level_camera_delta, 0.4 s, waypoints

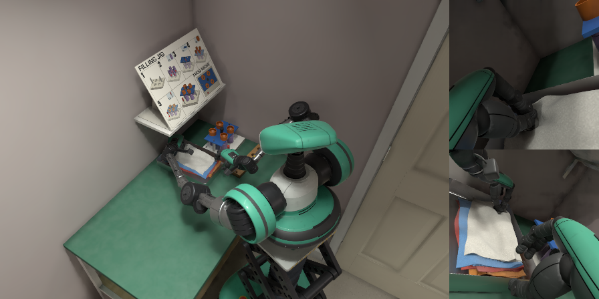R -6 1184 1108, -34 89 30, -50 -44 75, 35, tips 15 22 124, 24 71 126, 7 72 126, -10 40 66, -21 40 59. L -212 1229 1277, 10 89 45, -6 46 -89, 0, tips 15 -41 125, 23 -47 125, 7 -52 127, -10 -43 56, -22 -42 51. Base. Camera 1273, 1 70 71, 100 -1 0

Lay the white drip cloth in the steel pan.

R500500500500500500499t500500500i500500500m500500500r500500500l500500500 L499500498501500499500t502481493i498506498m498509495r500500500l501501501
